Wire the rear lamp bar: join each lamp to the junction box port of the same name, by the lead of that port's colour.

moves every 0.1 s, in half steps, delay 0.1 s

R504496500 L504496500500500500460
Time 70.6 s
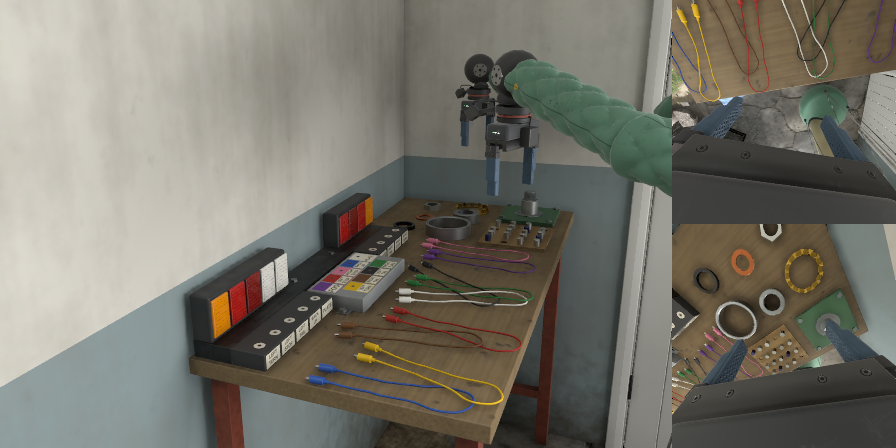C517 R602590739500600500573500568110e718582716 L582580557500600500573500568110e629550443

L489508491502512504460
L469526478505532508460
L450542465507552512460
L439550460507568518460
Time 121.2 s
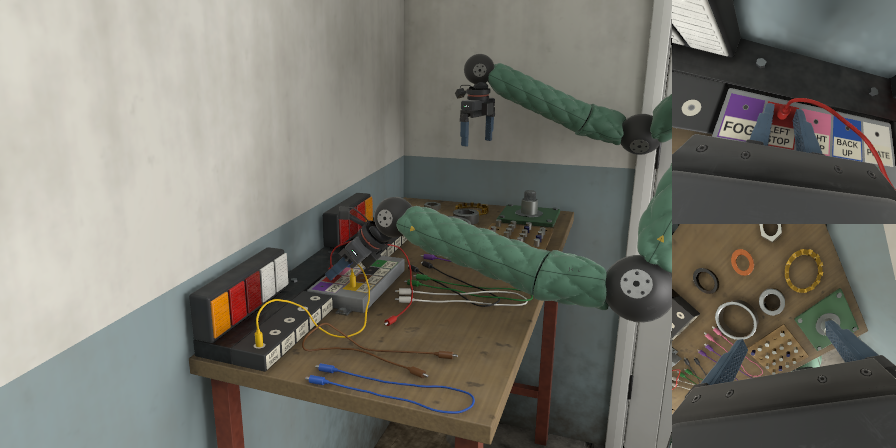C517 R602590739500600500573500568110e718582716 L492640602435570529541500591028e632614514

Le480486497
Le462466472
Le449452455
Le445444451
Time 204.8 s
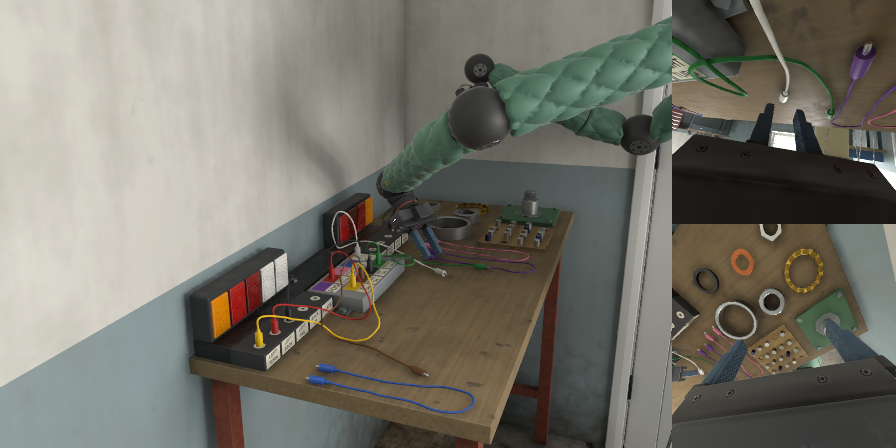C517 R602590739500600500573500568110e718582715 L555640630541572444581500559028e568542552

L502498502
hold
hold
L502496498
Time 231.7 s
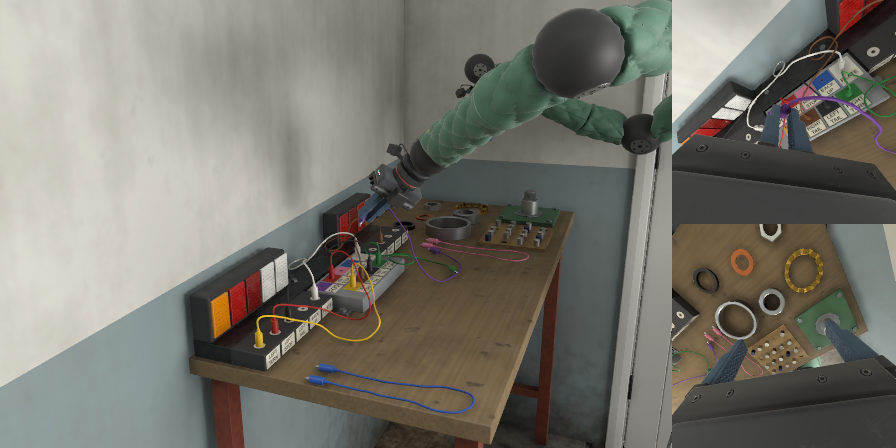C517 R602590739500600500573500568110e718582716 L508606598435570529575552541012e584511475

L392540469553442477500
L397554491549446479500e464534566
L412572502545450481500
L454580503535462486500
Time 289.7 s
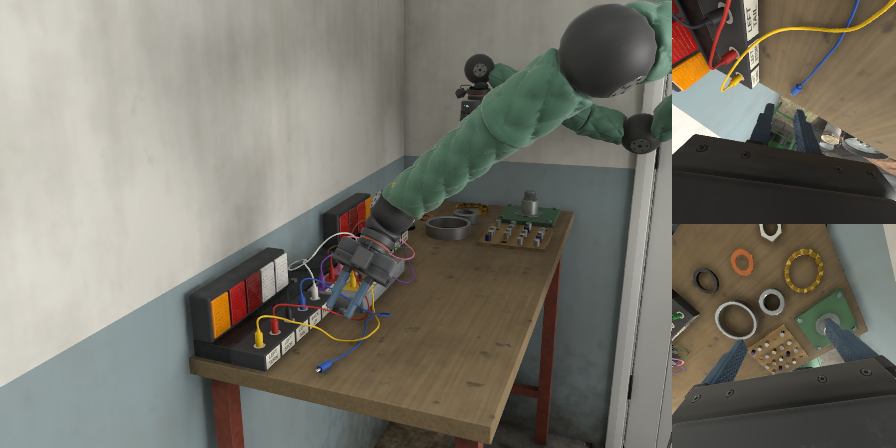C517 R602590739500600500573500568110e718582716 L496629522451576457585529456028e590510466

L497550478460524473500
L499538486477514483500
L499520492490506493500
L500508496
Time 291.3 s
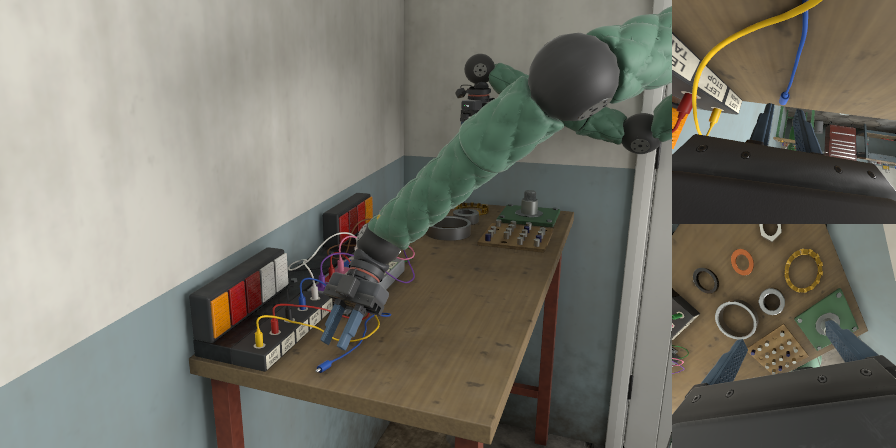C517 R602590739500600500573500568110e718581716 L493642516457571444579500439028e584519477

L485528479
L493518486
L500510494
hold
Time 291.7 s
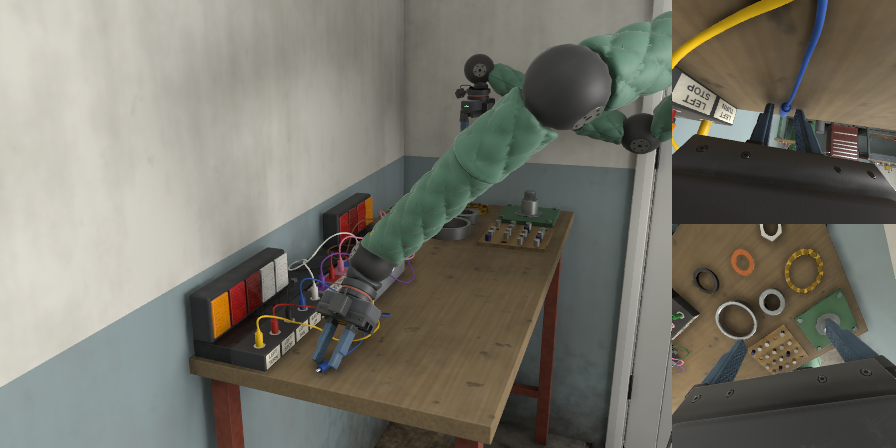C517 R602590739500600500573500568110e718582716 L489648513456570444579500438028e583522480

hold
L502496500500500500472
L502496500
hold
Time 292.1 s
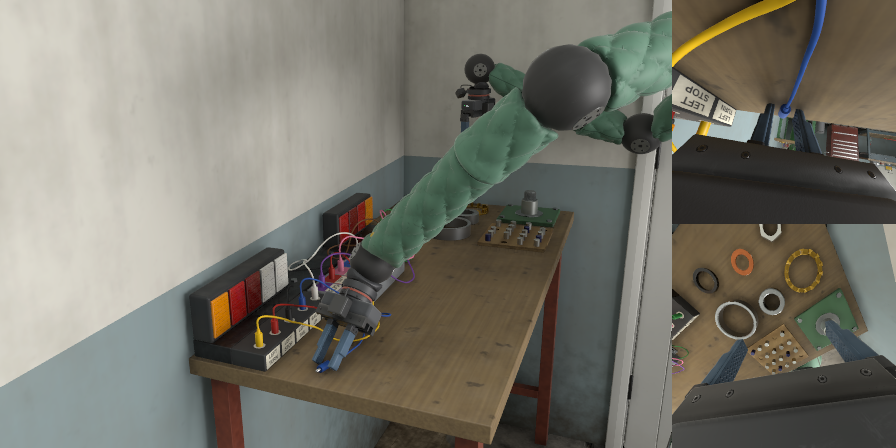C517 R602590739500600500573500568110e718582716 L489649513456570444578500438016e583522480

hold
hold
hold
L516466497
L532440494502498502500
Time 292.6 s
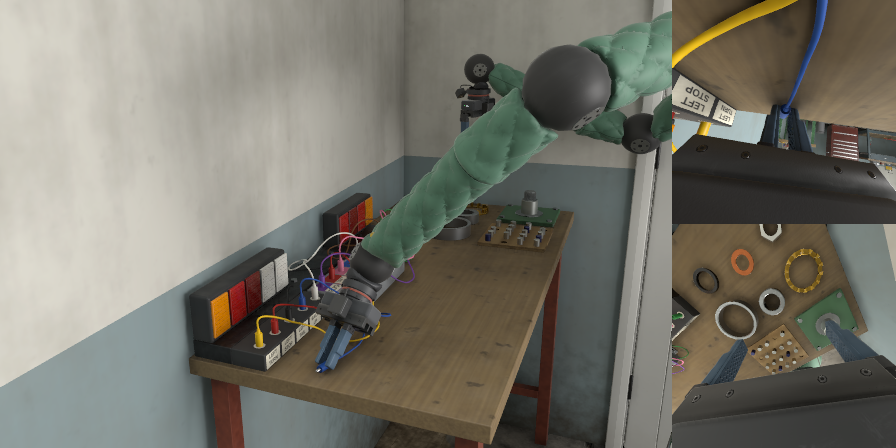C517 R602590739500600500573500568110e718582716 L490649513456571444578500438013e583522480

L565432484510494507500
L599444480519490515500
L621450480523486519500
L630456492527482520500
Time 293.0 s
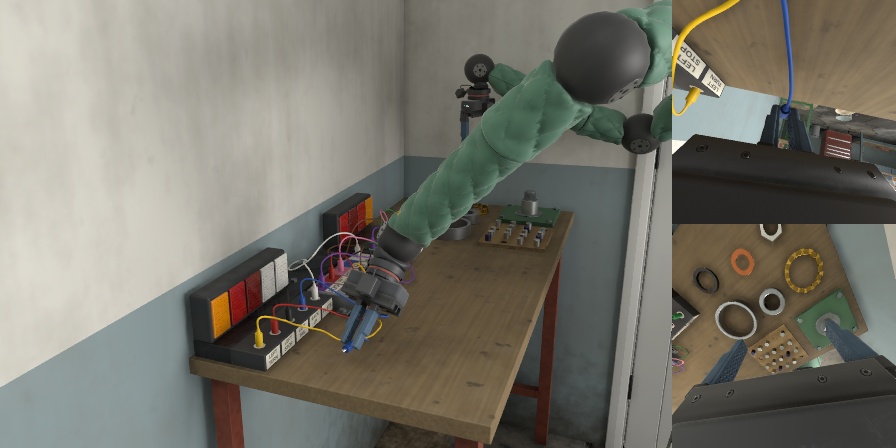C517 R602590739500600500573500568110e718582716 L504636510453572449581511442013e589512467

L627456518531480520500
Re486492497 L617454545535480520500e534472462
L607452573537478522500
L598448596542476523500
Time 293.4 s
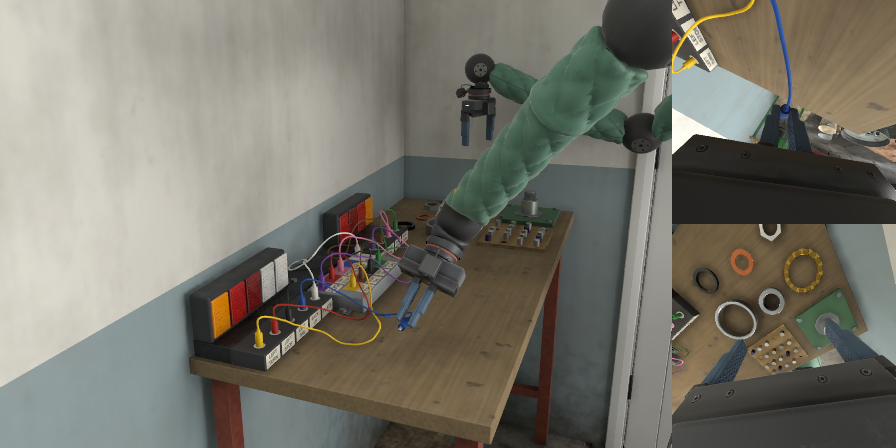C517 R602590739500600500573500568110e718581716 L528628514449575458584534458013e599500455

L581446609543474521500
L556446617543474517500
L534446626545474517500
L514448629545474517500
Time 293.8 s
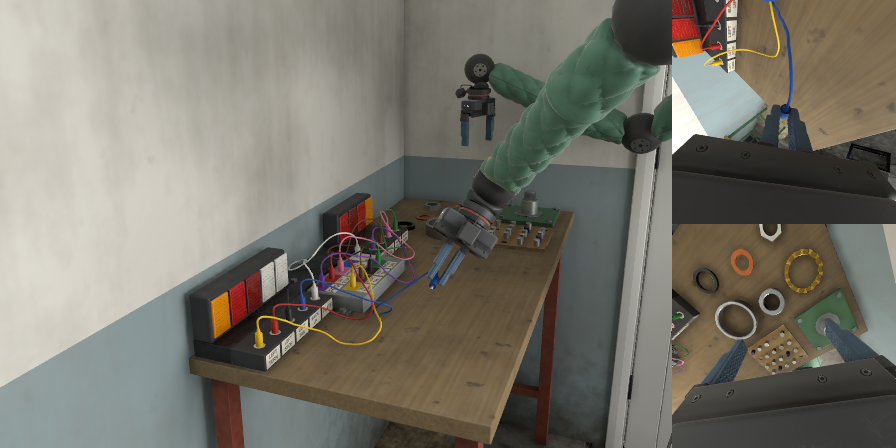C517 R602590739500600500573500568110e718581716 L543617538444578472582555489013e601499453

L499448632547474515500
L491446635549474513500
L486450631549474511500
L483452633549472509500
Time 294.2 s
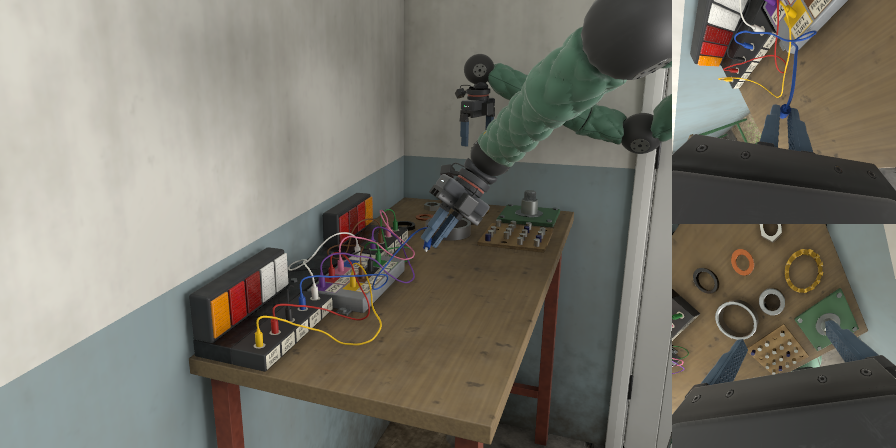C517 R602590739500600500573500568110e718581716 L542607565440579487575561524013e595504460

L468460632549472507500
L452470629549474507500
L436482622548476505500
L423492615548476503500e453532581
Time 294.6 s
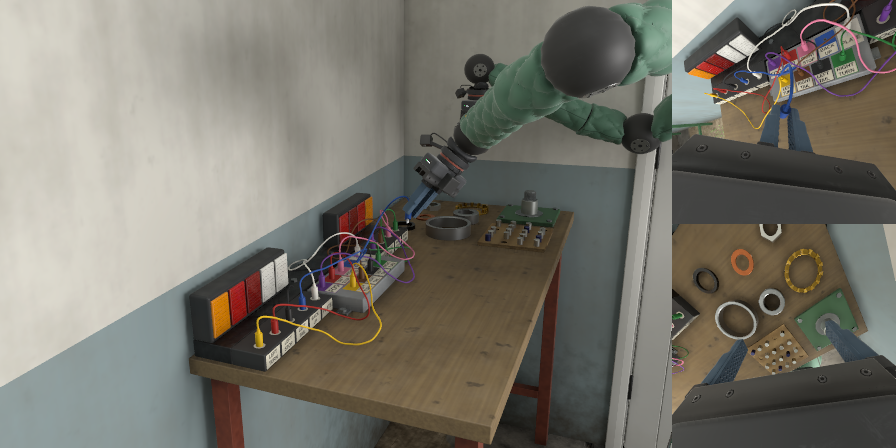C517 R602590739500600500573500568110e718581716 L534600593437577502564550558013e586510472

L415502608544478499500
L411510604542480499500
L410530598542480497500
L415550584540482497500
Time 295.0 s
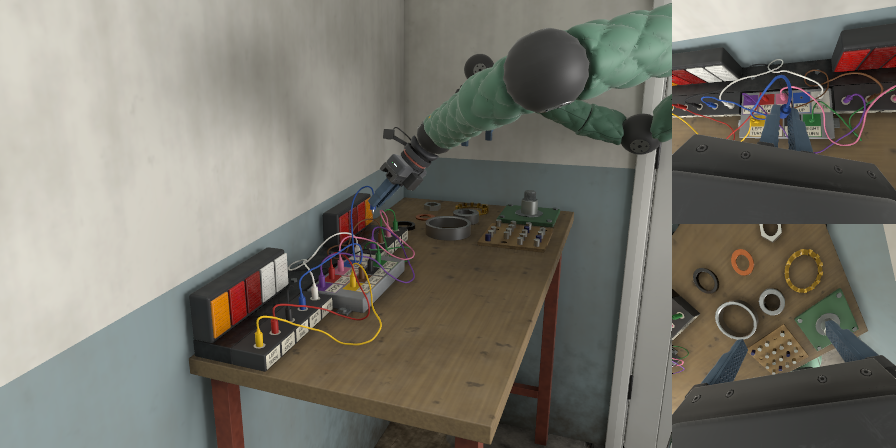C517 R602590739500600500573500568110e718582716 L515602615436575516553528580013e578517487

L430576563536484496500
L450596539532486496500e486558565
L479600515522490499500e493552549
L498592502516494499500
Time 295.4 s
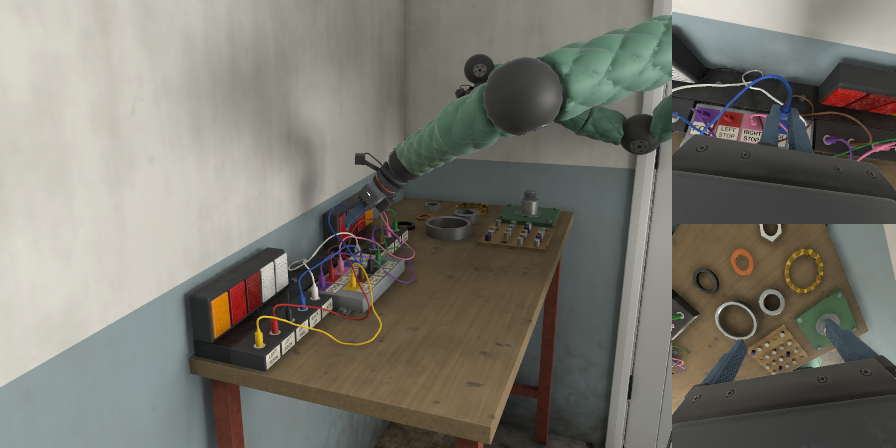C517 R602590739500600500573500568110e718582716 L501619628436572527543505590013e574527500

L511572489
L515546485
L513524485500500500500
L509508489
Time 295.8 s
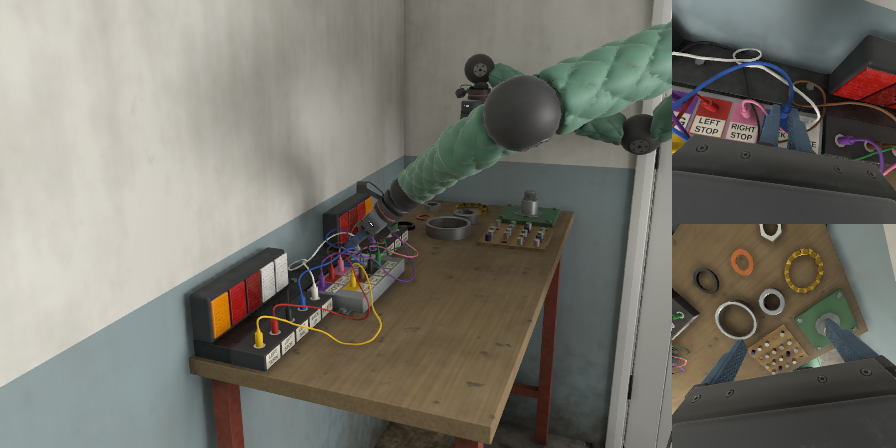C517 R602590739500600500573500568110e718582716 L503632626436571529542500591013e574534503

hold
hold
hold
hold
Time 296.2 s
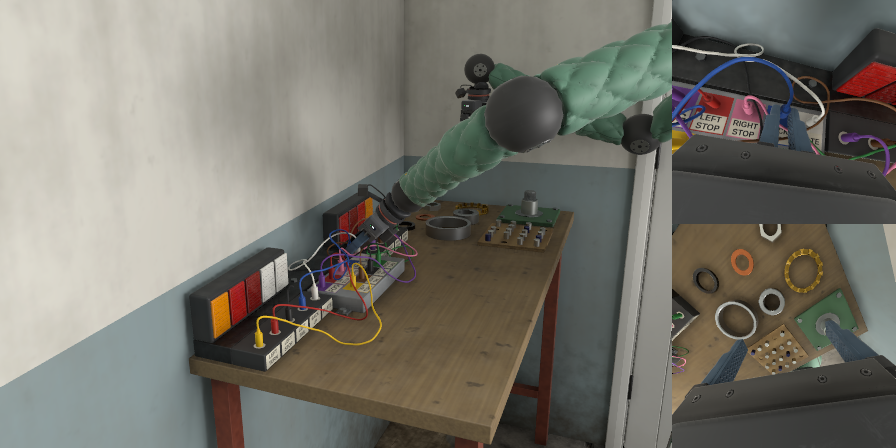C517 R602590739500600500573500568110e718582716 L503633625436571529541500591013e574534502

hold
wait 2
L502506500
L500514502
L500518502
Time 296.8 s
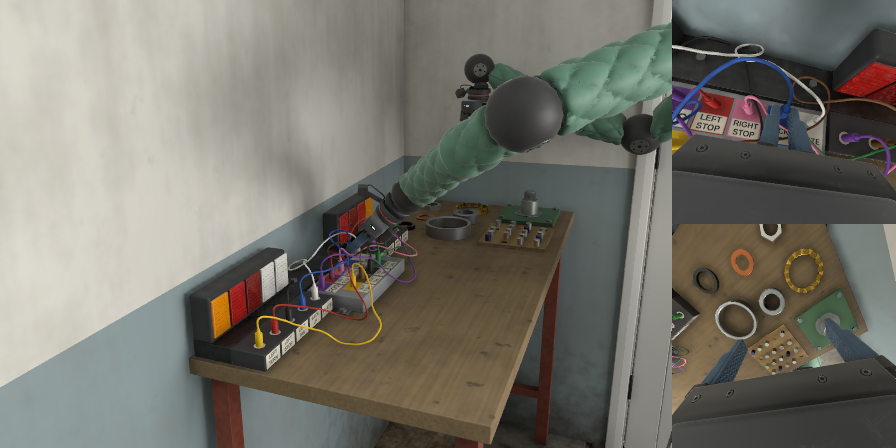C517 R602590739500600500573500568110e718582716 L503634625436571529541500591013e574535502

L502514500
L502516500
L502516500
L502522500
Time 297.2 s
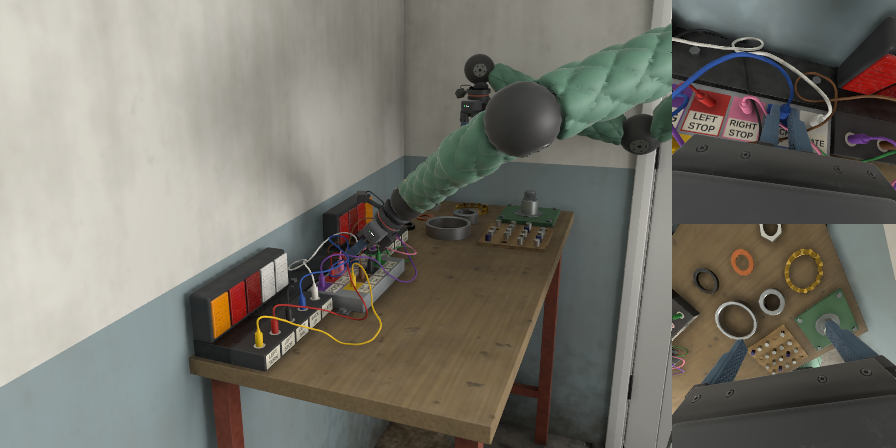C517 R602590739500600500573500568110e718582716 L503637626436571529541500591013e575537504

L500526502
L500526500
L500518500498500498500
L500510500e493504522
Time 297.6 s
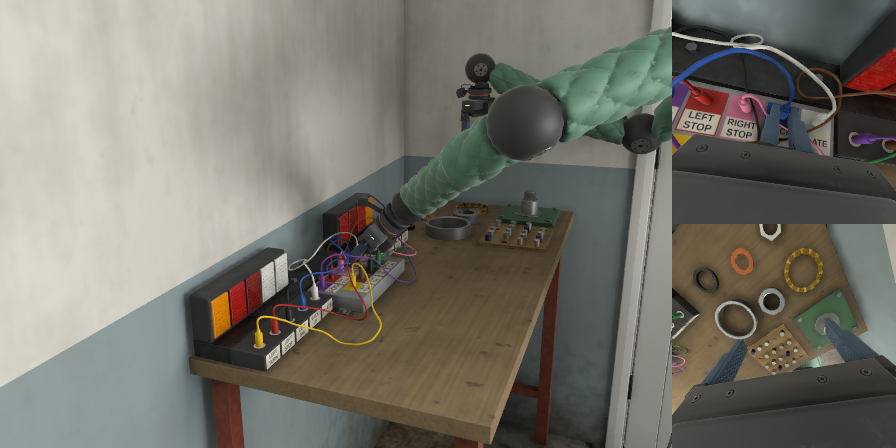C517 R602590738500600500573500568110e718582715 L503639626435570530541500591013e575539505

L502502498
L502500500
hold
hold
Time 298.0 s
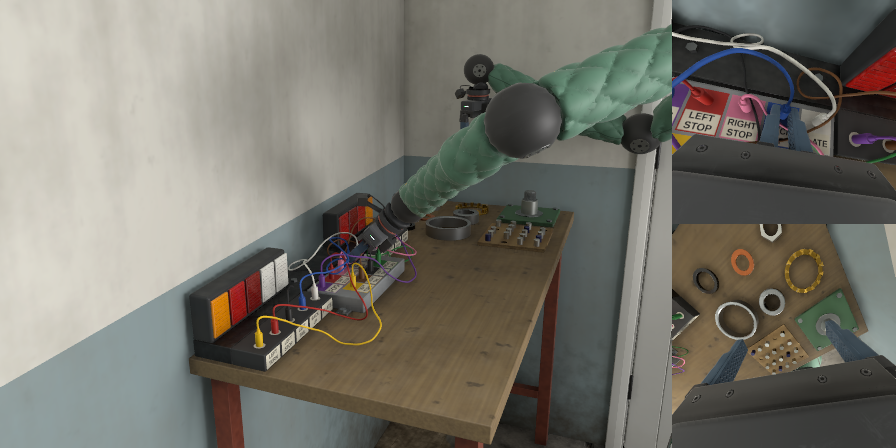C517 R602590739500600500573500568110e718582715 L503639626435570529541501591013e574537505

hold
L502500500500500500515
hold
hold
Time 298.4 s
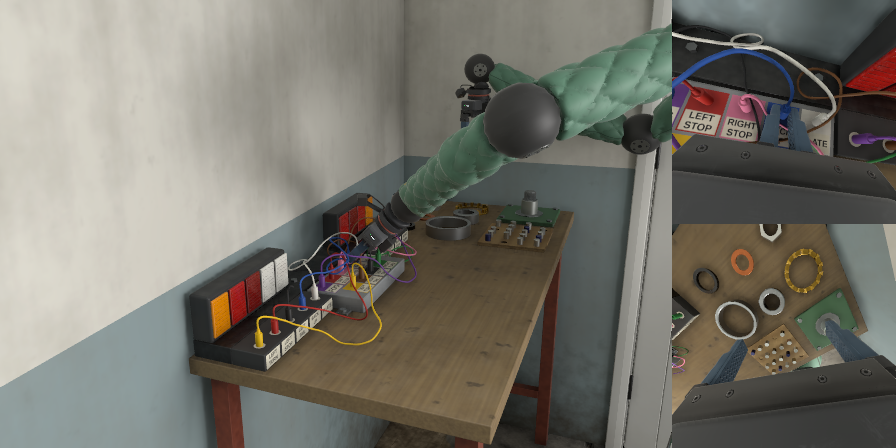C517 R602590739500600500573500568110e718582716 L503639626435570529541501591013e574537505

hold
L508492497
L525470490
L543444481
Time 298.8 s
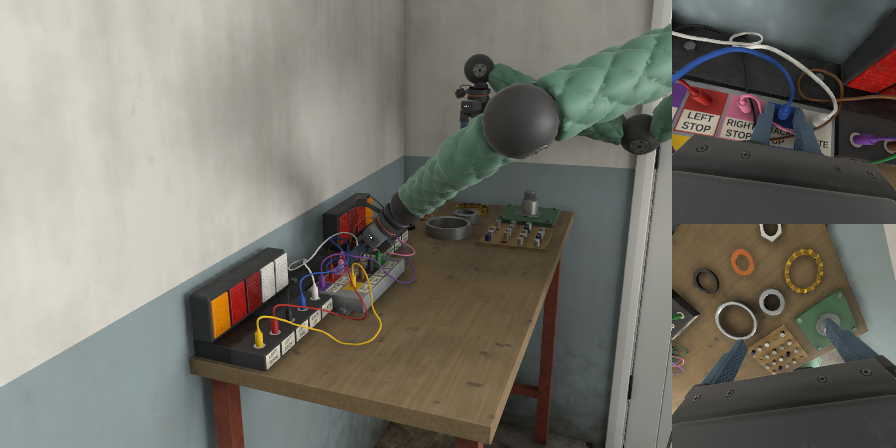C517 R602590739500600500573500568110e718582716 L502640626435571529541501591027e574537505

L549410477500500498500
L549388477498500496500
L557380476495500486500e504442462
L566384474491500479540
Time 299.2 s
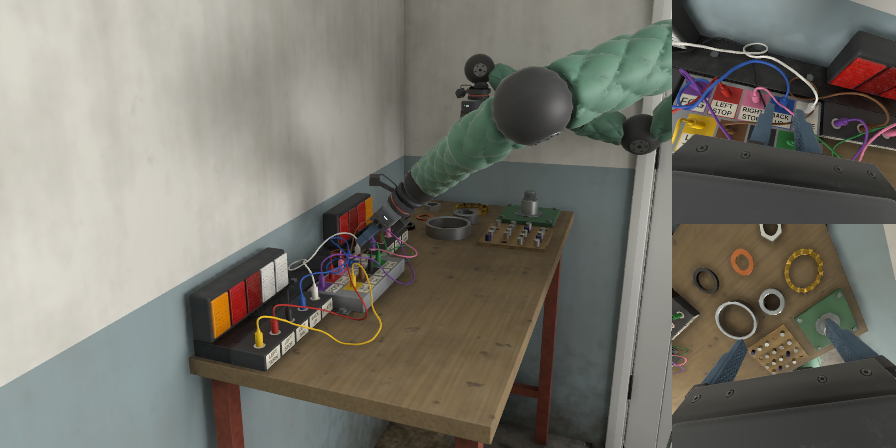C517 R602590739500600500573500568110e718582716 L511623621436571529541501591028e576529494

L578390467488500473540
L588408462486500469540
L586422462488500473540
L576436467491500479540
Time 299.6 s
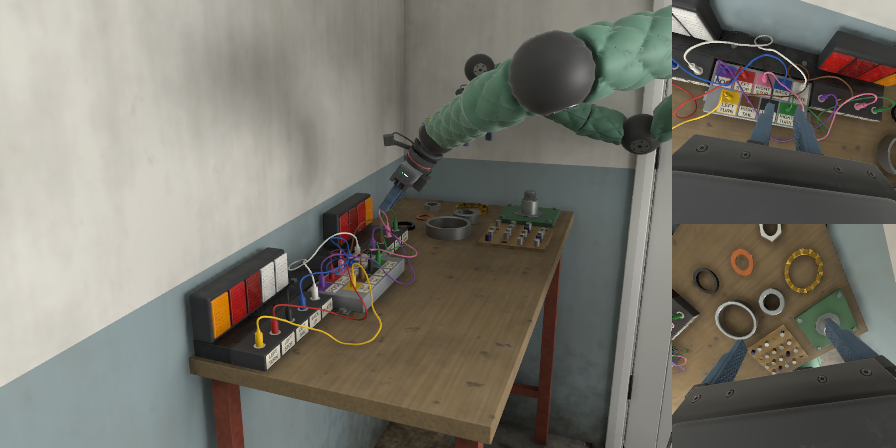C517 R602590739500600500573500568110e718582716 L527602615450583523541500591028e579517484

L560450474493500484540
L545462481495500488537
L529476490497500492500
L516486495498500496500
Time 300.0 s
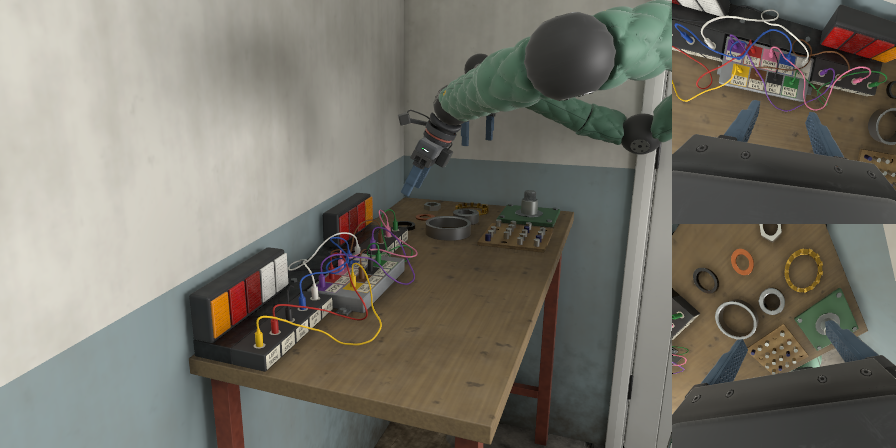C517 R602590739500600500573500568110e718582716 L540591609461590518541500591070e583511477

L508494497
hold
hold
hold
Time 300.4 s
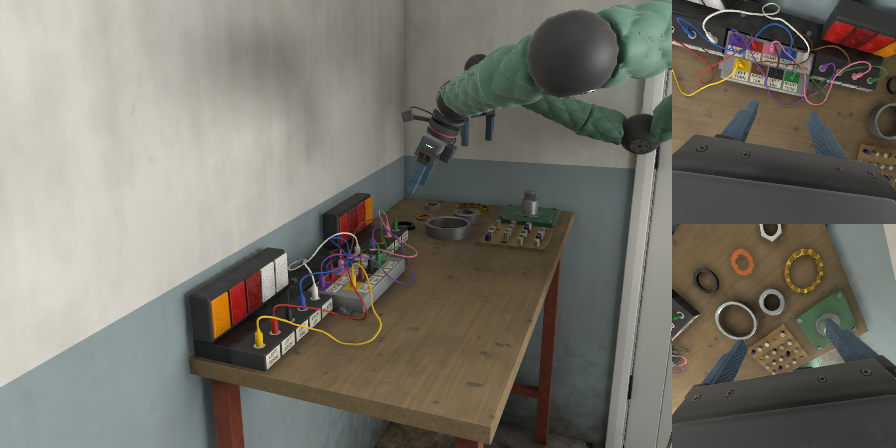C517 R602590739500600500573500568110e718582716 L541590608462591518541500591070e583511477

hold
hold
hold
hold
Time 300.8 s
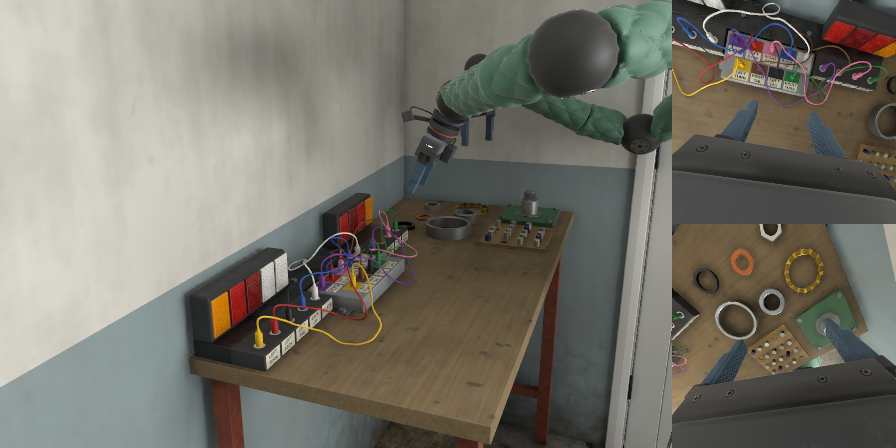C517 R602590739500600500573500568110e718582716 L541590608462591518541500591070e583511477

hold
hold
hold
hold
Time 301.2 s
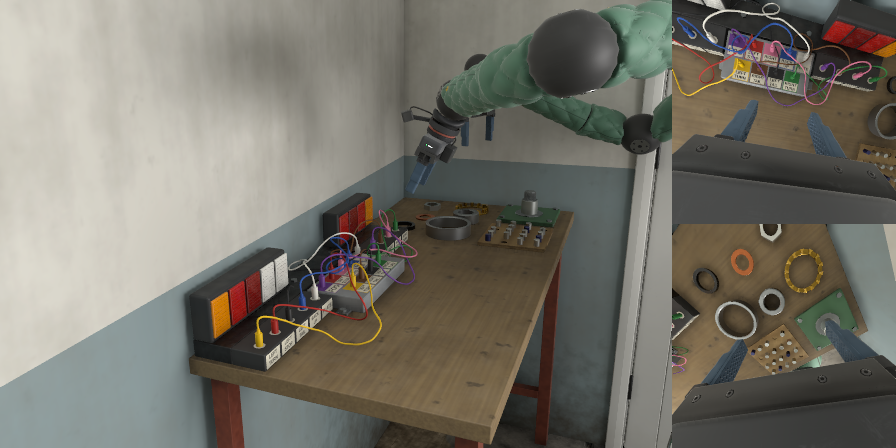C517 R602590739500600500573500568110e718582716 L541590608462591518541500591070e583511477

done
